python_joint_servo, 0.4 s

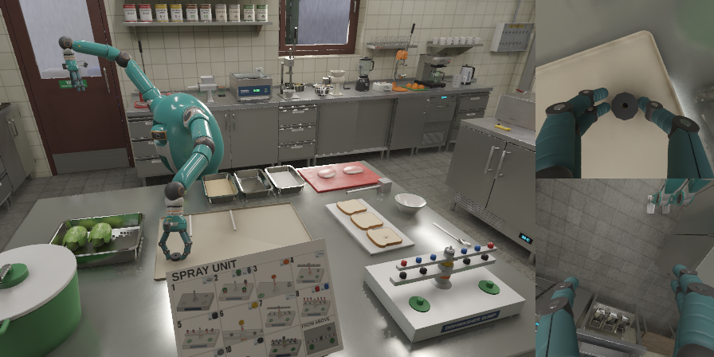R joints -3 147 14 63 -37 105 85, 386 -457 442, 0 0 -100, 0 100 0, 126, tips 0 -75 146, 12 74 147, -12 74 147. L joints 53 81 -55 41 -92 52 -75, 481 783 24, 29 36 -89, 65 -76 -9, 39, tips 0 27 146, 12 -31 147, -12 -28 147. Torso joints 470. Base. Camera 886 1742 812, -60 -67 -44, -74 67 0
right.servo_j([-0.051, 2.560, 0.241, 1.105, -0.638, 1.840, 1.486])
right.gripper.move(0.126)
right.move_thumb(0.000, -0.075, 0.146)
right.move_index(0.012, 0.074, 0.147)
right.move_middle(-0.012, 0.074, 0.147)
left.servo_j([0.923, 1.414, -0.957, 0.716, -1.613, 0.902, -1.303])
left.gripper.move(0.039)
left.move_thumb(0.000, 0.027, 0.146)
left.move_index(0.012, -0.031, 0.147)
left.move_middle(-0.012, -0.028, 0.147)
torso.move(0.470)
base.move(0.000, 0.000, 0.000)

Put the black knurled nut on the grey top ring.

right.servo_j([-0.051, 2.562, 0.242, 1.104, -0.637, 1.841, 1.487])
left.servo_j([0.925, 1.410, -0.958, 0.709, -1.612, 0.902, -1.307])
left.gripper.move(0.033)
left.move_thumb(0.000, 0.024, 0.147)
left.move_middle(-0.012, -0.023, 0.147)
